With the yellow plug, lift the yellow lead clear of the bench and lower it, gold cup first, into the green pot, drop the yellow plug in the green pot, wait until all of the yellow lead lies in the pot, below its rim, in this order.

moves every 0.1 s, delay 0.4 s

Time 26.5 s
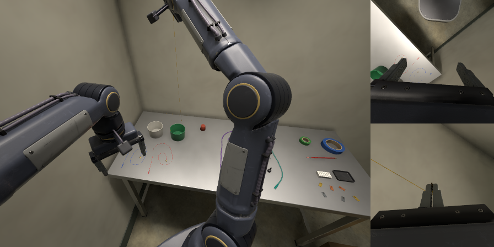C542 R484514426475517595441419499002e532539308 L453604318500600500419500441110e437536242

hold
hold
hold
hold
hold
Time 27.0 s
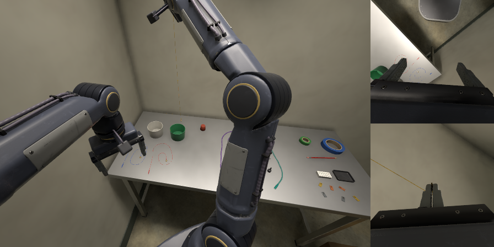C542 R484514426475517595441419499002e532539308 L453604318500600500419500441110e437536242

hold
hold
hold
hold
hold
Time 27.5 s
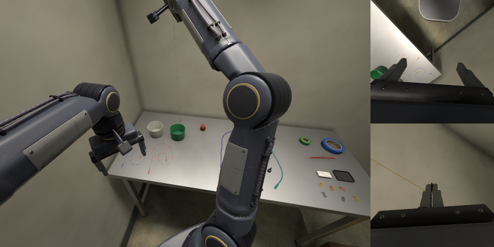C542 R484514426475517595441419499002e532539308 L453604318500600500419500441110e437536242

hold
hold
hold
hold
hold
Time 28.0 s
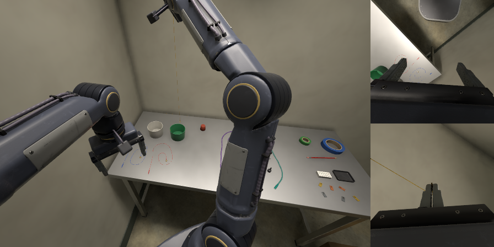C542 R484514426475517595441419499002e532539308 L453604318500600500419500441110e437536242

hold
hold
hold
hold
hold
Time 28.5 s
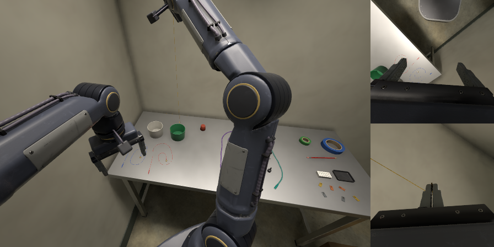C542 R484514426475517595441419499002e532539308 L453604318500600500419500441110e437536242

hold
hold
hold
hold
hold
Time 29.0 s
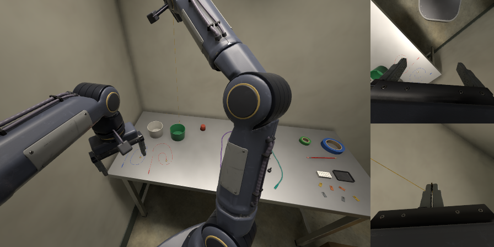C542 R484514426475517595441419499002e532539308 L453604318500600500419500441110e437536242

hold
hold
hold
hold
hold
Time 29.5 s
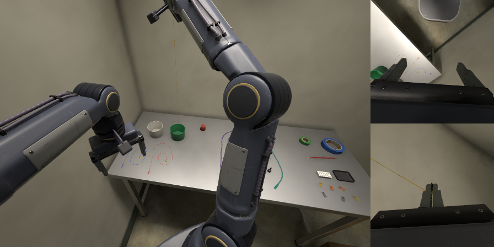C542 R484514426475517595441419499002e532539308 L453604318500600500419500441110e437536242

hold
hold
hold
hold
hold
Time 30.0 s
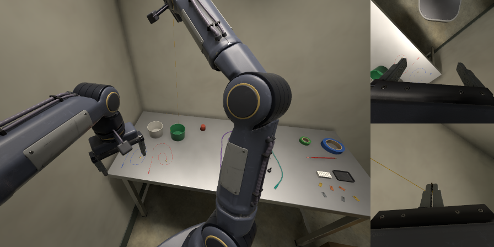C542 R484514426475517595441419499002e532539308 L453604318500600500419500441110e437536242

hold
hold
hold
hold
hold
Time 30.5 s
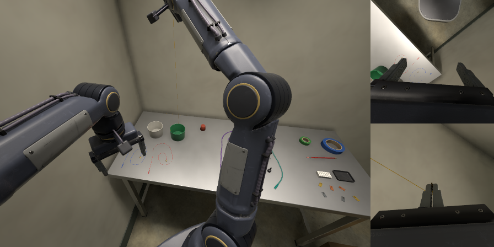C542 R484514426475517595441419499002e532539308 L453604318500600500419500441110e437536242

hold
hold
hold
hold
hold
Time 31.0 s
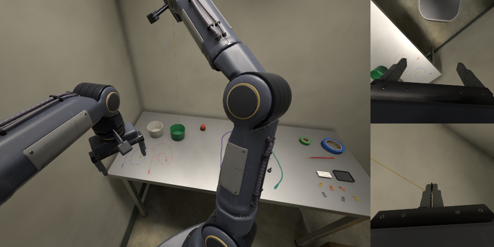C542 R484514426475517595441419499002e532539308 L453604318500600500419500441110e437536242

hold
hold
hold
hold
hold
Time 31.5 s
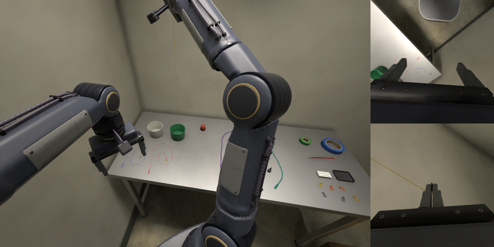C542 R484514426475517595441419499002e532539308 L453604318500600500419500441110e437536242

hold
hold
R500508498498500499500
R500518498496500499500
R501529498494500499500
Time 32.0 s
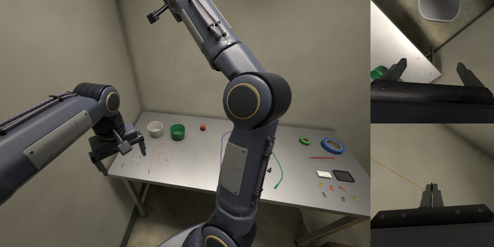C542 R484514426475517595441419499002e532539308 L453604318500600500419500442110e437536242

R501537498492500498500
R501541499491500497500
R501541500491500497500
R501542500490500498500
R500541500491500498500
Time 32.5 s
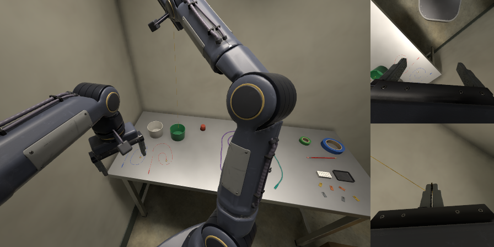C542 R484524426475524594440420504002e533538307 L453604318500600500419500441110e437536242

R500541499491500497500
R500541498491500497500
R500541498491500498500
R500541498491500498500
R500540497491500498500
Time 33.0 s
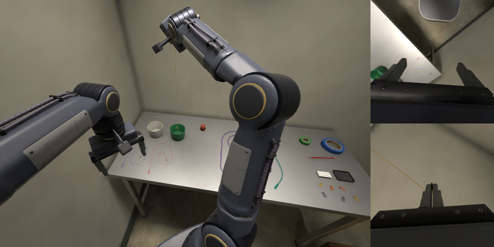C542 R485547427476541588436425517002e535539307 L453604318500600500419500441110e436536242

R500540497491500498500
R500541498491500497500
R500541498491500497500
R500541497491500498500
R500541497491500498500
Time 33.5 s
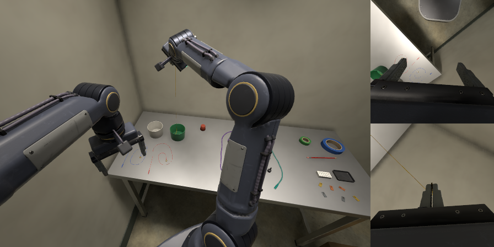C542 R485570427478556580433432530002e534540310 L453604318500600500419500441110e437536242

R500540498491500497500
R500541498491500497500
R500540498492500498500
R500540497491500498500
R500540498491500498500
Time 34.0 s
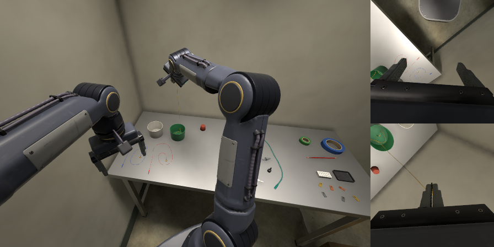C542 R485592427481570569430441540002e531542315 L453604318500600500419500441110e437536242

R500541498491500498500
R500540498492500497500
R500539498492500497500
R500541498491500498500
R500540498491500498500
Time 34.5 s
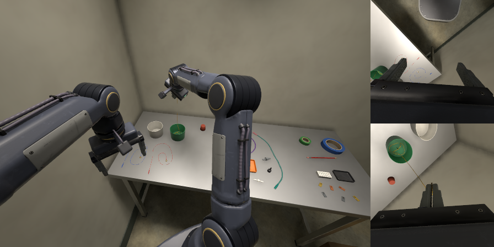C542 R485615427485581557428452549002e527547323 L453604318500600500419500441110e437536242

R500540498491500498500
R500540498492500498500
R500540498492500498500
R500540498492500498500
R500540499493500498500
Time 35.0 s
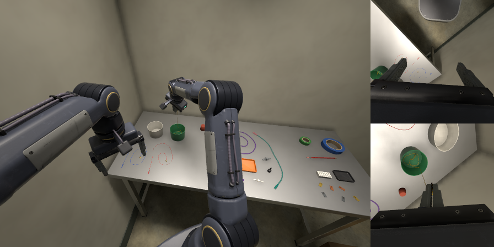C542 R485638426489590543426464556002e522555333 L453604318500600500419500441110e437536242

R500540499496500498500
R500535498498500499500
R500528498
R500521499
R500515499
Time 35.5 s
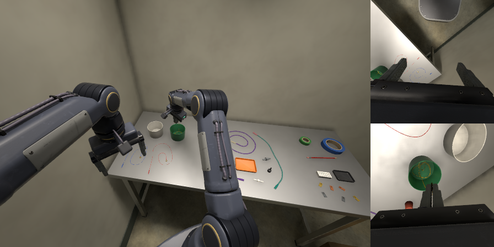C542 R485660426492595529425475561002e517567343 L453604318500600500419500441110e437536241

R500507499
hold
hold
hold
hold
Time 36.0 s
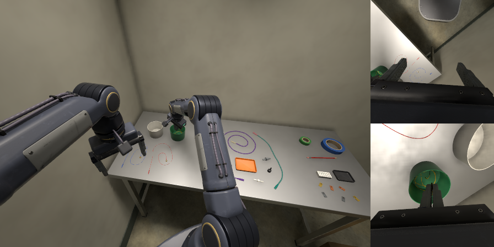C542 R485673426493596528425476561002e515575348 L453604318500600500419500441110e437536241

hold
hold
hold
hold
R500499499500500500519
